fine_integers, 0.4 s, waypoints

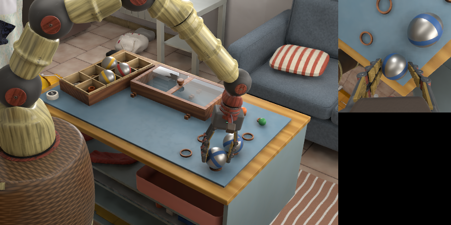R 448 -405 59, -10 14 -98, 59 -79 -18, 69. Base. Camera -671 -1022 1045, 68 49 -54, 58 -81 0
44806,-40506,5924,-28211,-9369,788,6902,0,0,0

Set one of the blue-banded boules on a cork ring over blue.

46380,-34564,9996,-28232,-9376,771,5894,0,-1,1
